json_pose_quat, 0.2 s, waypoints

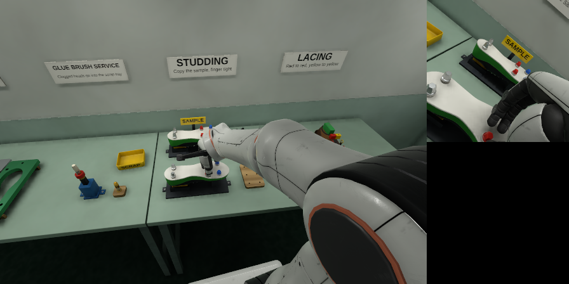R 533 45 154, 0 0 -100, 100 -5 0, 21, tips 21 45 177, 33 88 178, 9 88 178, -14 57 94, -30 56 85. Base. Camera 23 138 761, 73 -17 -67, -22 -97 0
{"arm": {"position": [0.533, 0.045, 0.154], "rotation": [0.000, 0.724, 0.690, -0.003], "gripper": 0.021, "thumb": [0.021, 0.045, 0.177], "index": [0.033, 0.088, 0.178], "middle": [0.009, 0.088, 0.178], "ring": [-0.014, 0.057, 0.094], "little": [-0.030, 0.056, 0.085]}, "base": [0.000, 0.000, 0.000]}

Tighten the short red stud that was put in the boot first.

{"arm": {"position": [0.532, 0.045, 0.144], "rotation": [0.001, 0.724, 0.689, -0.001], "gripper": 0.022, "index": [0.034, 0.088, 0.178]}}
